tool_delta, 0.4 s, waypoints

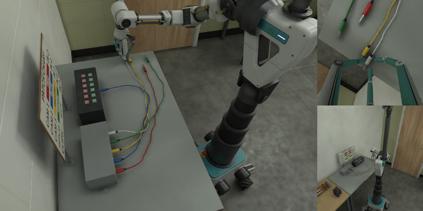R -173 886 1113, -3 100 7, -92 1 -40, 30, tips 0 -22 200, 19 11 199, -18 11 200. Base. Camera 920, 3 77 64, 100 -4 0

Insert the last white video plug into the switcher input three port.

R502499523500508501494t500504500i497499500m504499500 B500500500
